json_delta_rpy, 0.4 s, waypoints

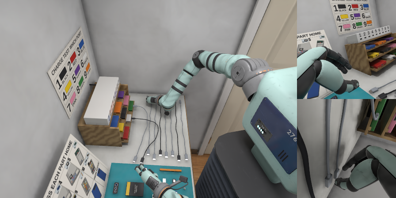R 315 -609 18, -21 -79 -57, 97 -26 0, 11, tips 13 23 104, 13 56 105, 6 36 62. L 450 -99 142, 3 -72 -69, -78 42 -47, 26, tips 13 -20 104, 18 -58 105, 4 -58 105. Base. Camera 505 225 875, -14 -69 -71, -98 19 0

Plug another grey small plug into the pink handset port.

{"right": {"position": {"x": 0.0, "y": -0.3, "z": -11.5}, "rotation": {"roll": -0.1, "pitch": 0.0, "yaw": 0.0}, "grip": 0.14, "thumb": {"thumb_x": 0.2, "thumb_y": 0.0, "thumb_z": 0.0}, "index": {"index_x": -0.1, "index_y": 0.0, "index_z": 0.0}, "middle": {"middle_x": -0.1, "middle_y": 0.6, "middle_z": -0.8}}, "left": {"position": {"x": -0.1, "y": 0.1, "z": 0.0}, "thumb": {"thumb_x": 0.1, "thumb_y": 0.4, "thumb_z": 0.1}, "index": {"index_x": 0.0, "index_y": -0.2, "index_z": 0.0}, "middle": {"middle_x": 0.0, "middle_y": -0.2, "middle_z": 0.1}}, "base": {"forward": 0.0, "left": -0.1, "turn_left": 0.0}}
